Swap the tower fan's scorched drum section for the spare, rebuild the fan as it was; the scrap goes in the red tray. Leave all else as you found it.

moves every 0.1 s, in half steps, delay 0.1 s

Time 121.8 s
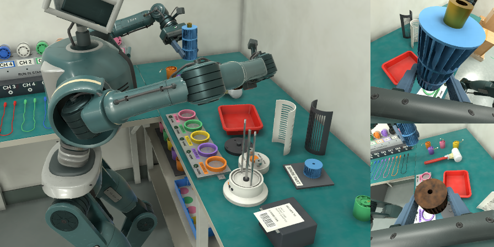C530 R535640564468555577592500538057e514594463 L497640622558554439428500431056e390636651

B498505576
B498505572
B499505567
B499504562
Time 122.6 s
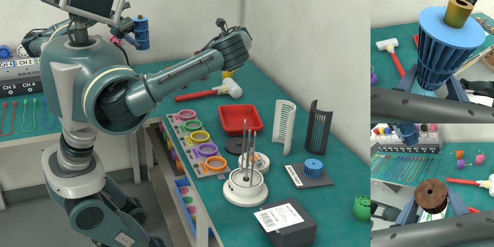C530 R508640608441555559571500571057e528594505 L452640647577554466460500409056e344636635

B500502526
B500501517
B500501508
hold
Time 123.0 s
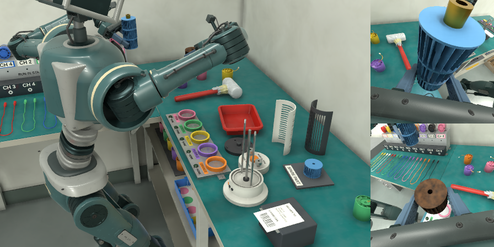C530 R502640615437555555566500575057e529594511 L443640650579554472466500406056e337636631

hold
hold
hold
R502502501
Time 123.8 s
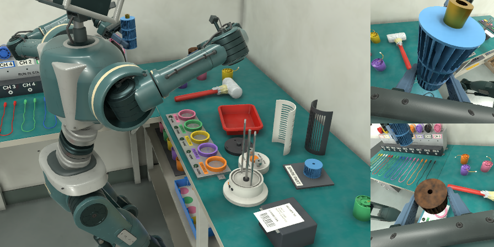C530 R509642621442555560572501569057e528596515 L443640650579554472466500406056e337636631

R564490573496550495500
R564486569496556495500e469464534
R568484559495558497500e463458533
R575482547497558498500e460460533
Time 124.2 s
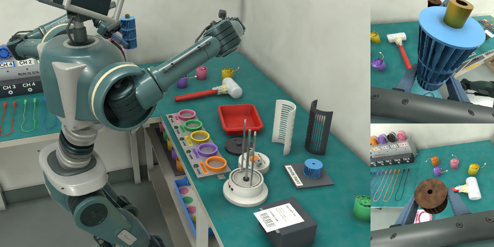C530 R523640636470559575593501537057e522591523 L443640650579554472466500406056e337636631

R584488526497558498500e463462525
R587500504495560497500e468464514
R576518477494558498500e467456506
R564532457496556499500e459450506
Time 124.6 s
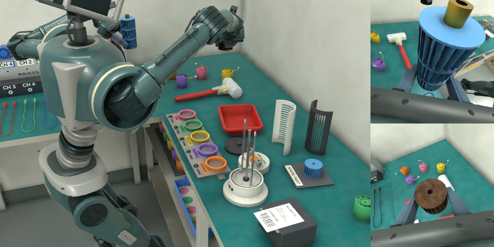C530 R540641637504562578600500494057e515582527 L443640650579554472466500406056e337636631

R544530457497544501500e471464504
R522524472497528501500e487484501
R514522480497520501500e496494499
R512520482497520501500e498498499
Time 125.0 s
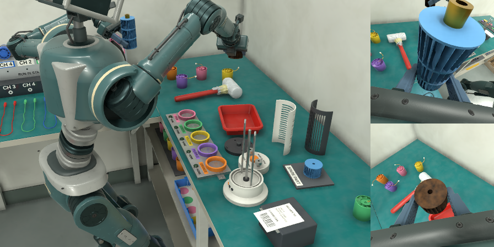C530 R547647630523564573595500470057e511577527 L443640650579554472466500406056e337636631

R514518480497520501500e501500498
R514518480499520502500e502500497
R513524477499524502500e503502499
R513530477499528502500e499504504
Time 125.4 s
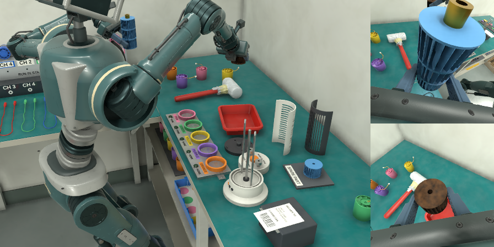C530 R549652626534566568590500456057e511578526 L443640650579554472466500406056e337636631

R513530477499528502500e499506509
R513534475497530501500e503510507
R514548469497538501500e515526506
R517566461498550503500e528548509
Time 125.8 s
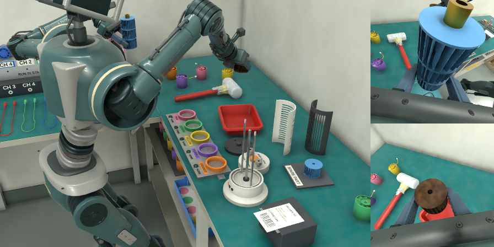C530 R552660620548567556576499435057e513581528 L443640650579554472466500406056e337636631

R517576461498558503500e533568516
R513582463498562503500e530584523
R510588468498558503500e526598525
R505594475498548503500e520606524
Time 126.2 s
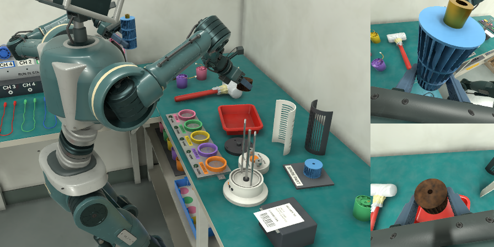C530 R555677613565570530542500409057e519598532 L443640650579554472466500406056e337636631

R503582482499534502500e513594516
R501560491499516502500e510572507
R501534496e506540502
R501512498500500500500
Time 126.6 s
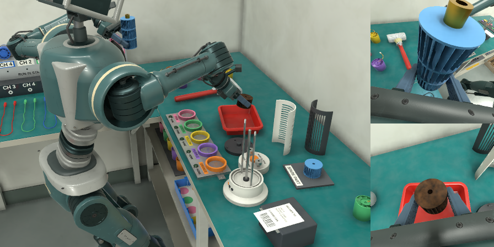C530 R556691610568571518526500404057e521614535 L443640650579554472466500406056e337636631

hold
hold
R482514505e498518506
R468530512e496538509
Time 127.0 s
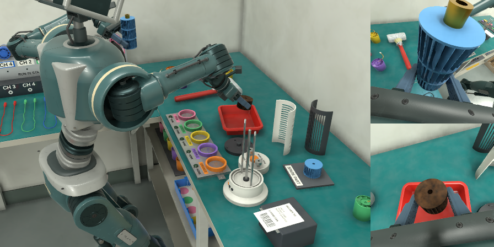C530 R555692610568571518527500404057e521616535 L443640650579554472466500406056e338636631

R470548511
R484556506
R493558503
R499550502
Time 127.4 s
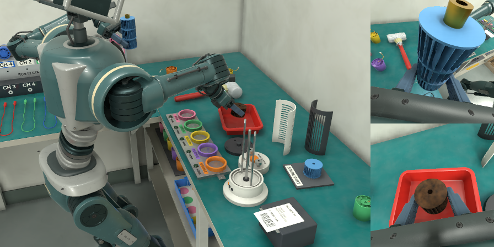C530 R550704612568571518526500404057e519625538 L443640650579554472466500406056e338636631

R500536500
R498524499
hold
R500504500
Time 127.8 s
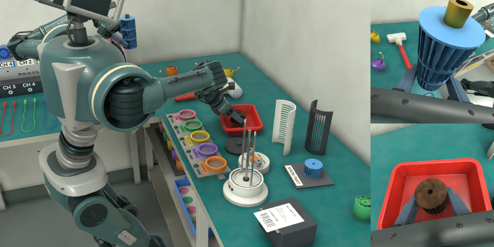C530 R550709612568571518527500404057e518629539 L443640650579554472466500406056e338636631

R500500500
hold
R500500500500500500513
hold
hold
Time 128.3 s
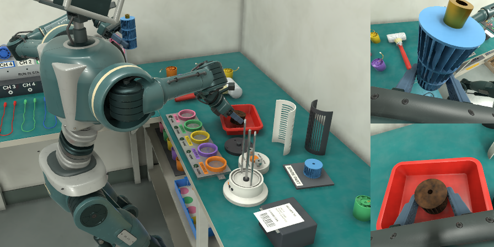C530 R550709612568571518527500404066e518629539 L443640650579554472466500406056e338636631

hold
R498496499
R494480498
R491460496500500500506
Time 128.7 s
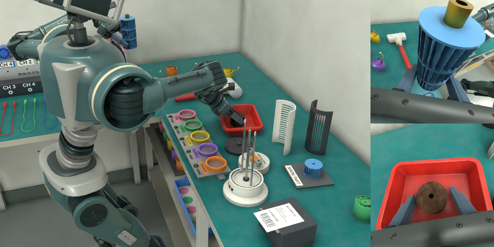C530 R550709612568571518527500404070e518628538 L443640650579554472466500406056e338636631

R489450495
R490446490
R499440480501496498500
R516432467502490497500e530434453
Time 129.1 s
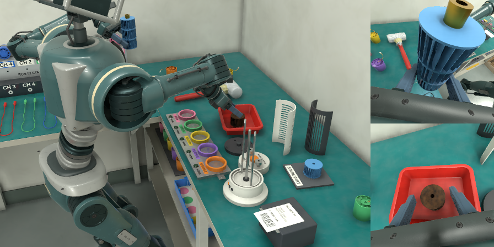C530 R548697610568571519527500404070e522619534 L443640650579554472466500406056e338636631

R526424455501480496500
R530418446502472494500
R531420441503468492500
R534422436505468493500
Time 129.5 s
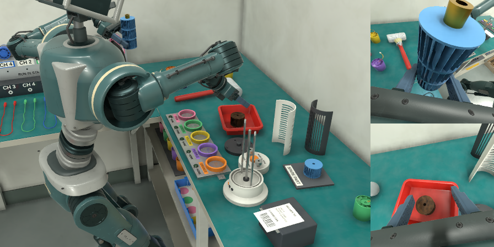C530 R553680600567567532543500410076e530603515 L443640650579554471466500406056e337636631

R535430432503468495500
R537436428503468495500e520484358
R537444426505466493500e514514349
R540452421506466495500e500528345
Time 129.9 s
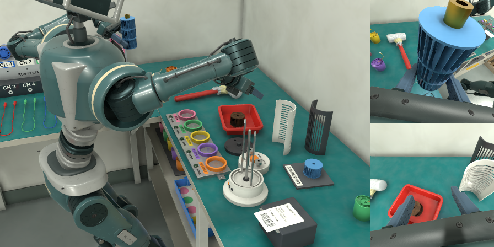C530 R561665585560563550564500423076e535599485 L443640650579554471466500406056e337636631

R544462416506468495500e486534352
R543472413508468496500e473540363
R545486410508468496500e465540378
R546500408505472496500e461530402
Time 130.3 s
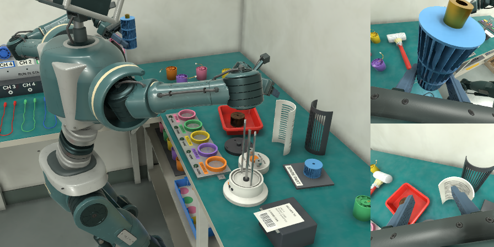C530 R570657566548557567581501441076e529607455 L443640650579554471466500406056e337636631

R549510408502482497500e462536421
R548520409e467540438
R546538408500498500500e469534450
R543546413e475526463
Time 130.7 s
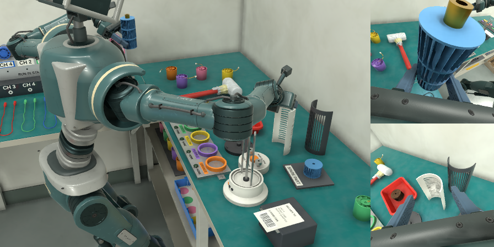C530 R581660546541555573587501450076e522615441 L443640650579554472466500406056e337636631

R542556417
R541564424
R538570427
R535574432
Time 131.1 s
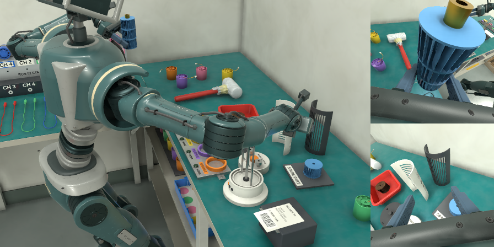C530 R591673529542555573587501450076e518621436 L443640650579554472466500406056e337636631

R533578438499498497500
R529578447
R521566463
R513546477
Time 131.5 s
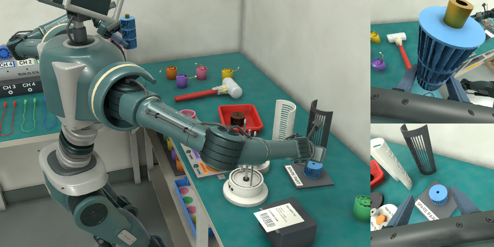C530 R598689516542554573587500450076e519628437 L443640650579554472466500406056e337636631

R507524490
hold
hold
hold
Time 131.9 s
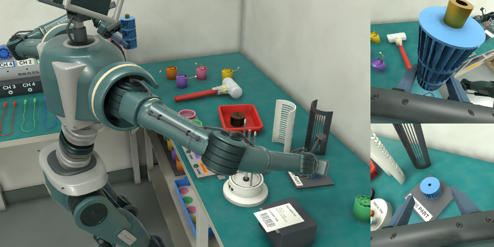C530 R599694514542554573587500450076e519630438 L443640650579554472466500406056e337636631

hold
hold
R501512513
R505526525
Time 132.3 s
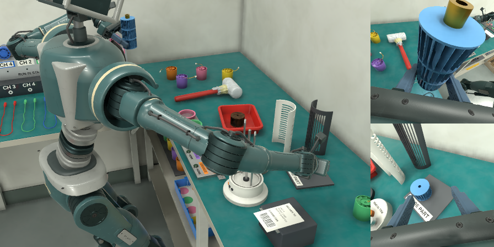C530 R599694514542554573587500450076e520630439 L443640650579554472466500406056e337636631

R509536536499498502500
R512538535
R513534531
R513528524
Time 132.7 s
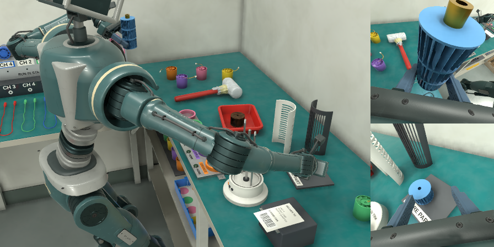C530 R601702521540555573587500451076e524636446 L443640650579554472466500406056e337636631

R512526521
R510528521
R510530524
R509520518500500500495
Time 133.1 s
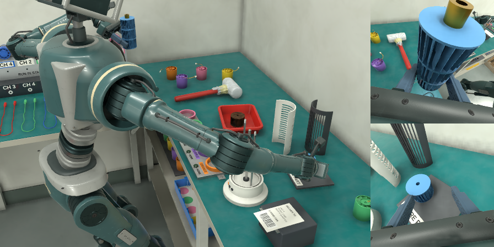C530 R604707526540555573587501451076e526640451 L443640650579554472466500406056e337636631

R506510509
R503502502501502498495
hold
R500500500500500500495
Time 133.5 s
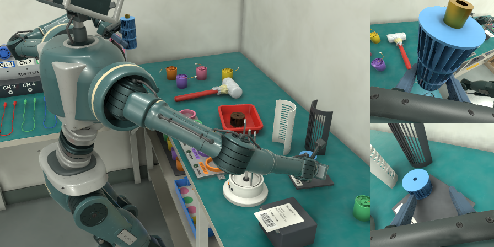C530 R605709528541554573587501451068e527641453 L443640650579554472466500406056e337636631

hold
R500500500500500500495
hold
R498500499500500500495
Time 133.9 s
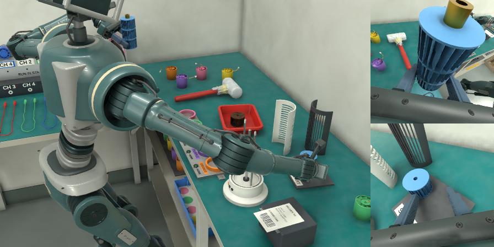C530 R605709528541554573587501451058e527641453 L443640650579554472466500406056e337636631

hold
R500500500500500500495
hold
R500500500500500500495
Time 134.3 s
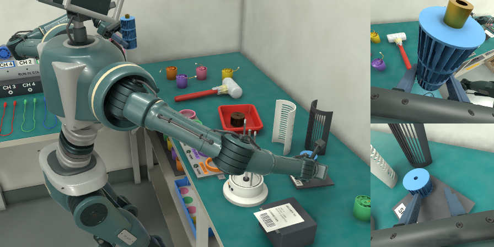C530 R605709528541554573587501451048e527641453 L443640650579554472466500406056e337636631

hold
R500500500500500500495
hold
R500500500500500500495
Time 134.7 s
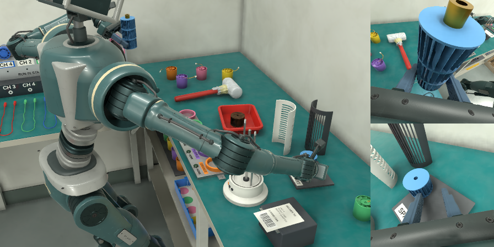C530 R605709528541554573587501451038e527641453 L443640650579554472466500406056e337636631

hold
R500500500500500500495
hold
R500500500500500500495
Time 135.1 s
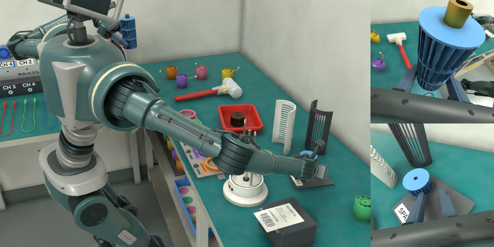C530 R605709528541554573587501451028e527641453 L443640650579554472466500406056e337636631

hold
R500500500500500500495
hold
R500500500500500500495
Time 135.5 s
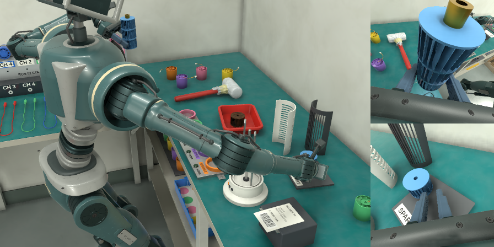C530 R605709528541554573587501451018e527641453 L443640650579554472466500406056e337636631

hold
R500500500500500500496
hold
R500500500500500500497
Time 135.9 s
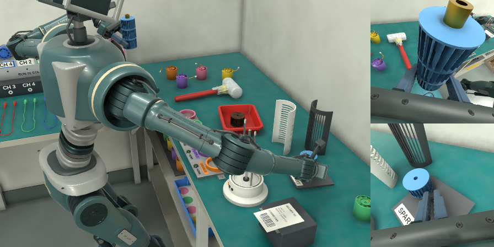C530 R605709528541554573587501451007e527641453 L443640650579554472466500406056e337636631

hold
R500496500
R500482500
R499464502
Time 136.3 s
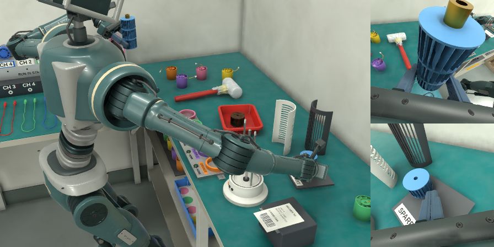C530 R605708528541555573587501451000e527640452 L443640650579554472466500406056e337636631

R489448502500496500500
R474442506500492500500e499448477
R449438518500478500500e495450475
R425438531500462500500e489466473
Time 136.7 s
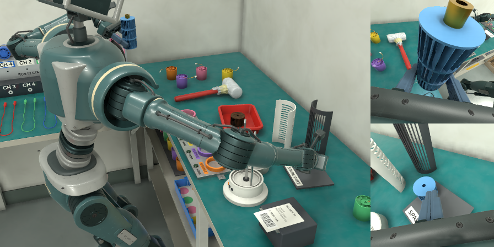C530 R600697529537554575589500455000e526631447 L443640650579554472466500406056e337635631

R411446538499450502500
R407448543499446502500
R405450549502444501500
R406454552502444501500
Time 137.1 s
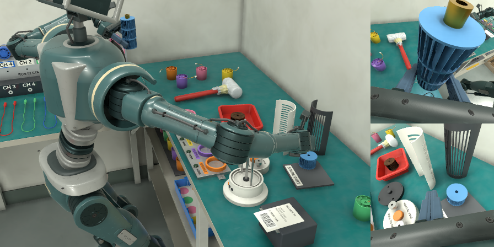C530 R581684537508555583600500490000e525627445 L443640650579554472466500406056e337636631

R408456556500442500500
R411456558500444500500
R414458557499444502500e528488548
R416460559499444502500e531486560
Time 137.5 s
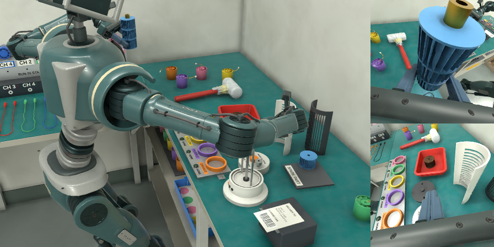C530 R561675549473555579595500532000e529625452 L443640650579554472466500406056e337636631

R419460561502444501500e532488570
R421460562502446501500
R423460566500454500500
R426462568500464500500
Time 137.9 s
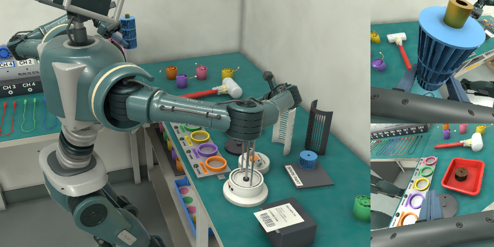C530 R543666563444555562574500567000e535622468 L443640650579554472466500406056e338636631

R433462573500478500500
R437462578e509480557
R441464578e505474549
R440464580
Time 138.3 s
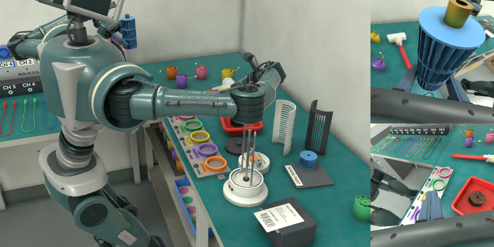C530 R528658579436555553564500577000e537618481 L443640650579554472466500406056e338636631

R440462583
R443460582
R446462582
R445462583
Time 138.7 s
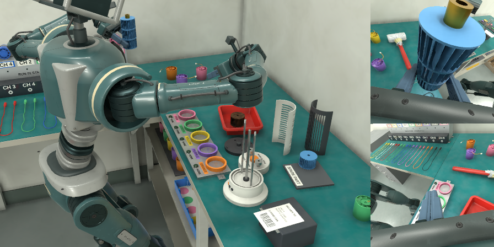C530 R516650596436555553564501577000e537614495 L443640650579554472466500406056e338636631

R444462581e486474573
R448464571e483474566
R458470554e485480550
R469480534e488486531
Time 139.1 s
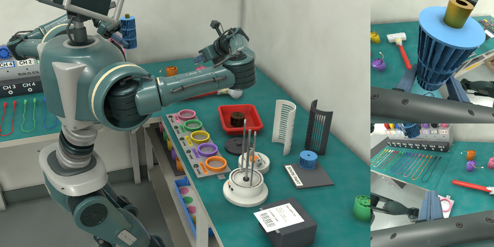C530 R504642613435555553564501577000e534609509 L443640650579554472466500406056e337636631

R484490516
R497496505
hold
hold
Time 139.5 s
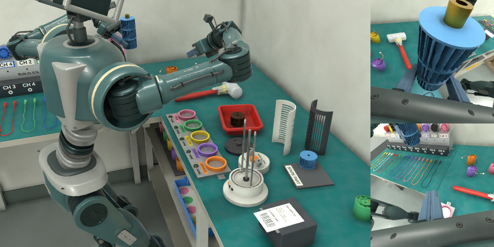C530 R501640616436555553564501577000e533608511 L443640650579554472466500406056e337636631

R513508485500500500540
R528516466500500500540
R547520445500500500540
R559522432500500500540
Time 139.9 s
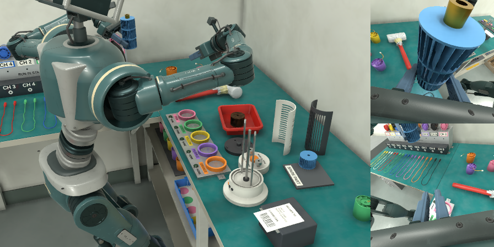C530 R507642609436555554564501577021e535610505 L443640650579554472466500406056e337636631

R565524423500500500540
R567524420500500500540e511516432
R567524420500498500537e506512439
R567524420e502512441
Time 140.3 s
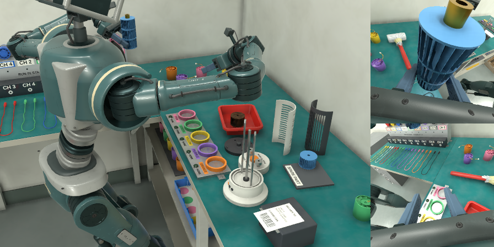C530 R521648592436555554564500577057e537614490 L443640650579554472466500406056e337636631

R569524421
R568524423
R568528423499502502500
R568530423499506502500
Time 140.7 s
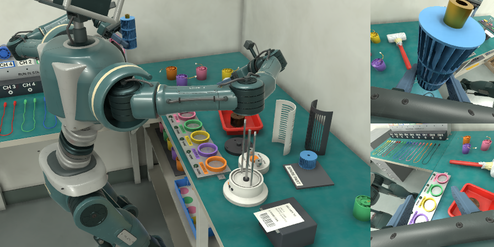C530 R536653575436555554565500576076e537618479 L443640650579554472466500406056e338636631

R568532426500520500500
R569532431500536500500e483504425
R572534431500548500500
R572534435498552499500
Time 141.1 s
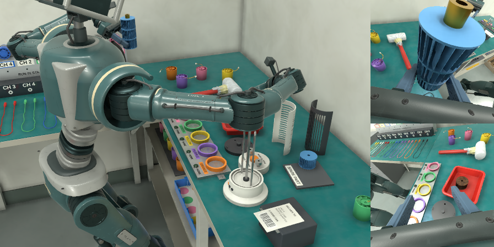C530 R552660560451554568581500559076e534620463 L443640650579554472466500406056e337636631

R572540435498554499500
R572540435500554500500
R572542431500554500500
R572544431500556500500
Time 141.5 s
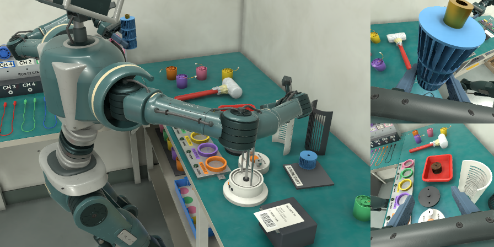C530 R568669545482555582598501521076e527623447 L443640650579554472466500406056e337636631

R571548432500556500500
R571550432498554499500
R571552432498554499500
R569554431501554498500
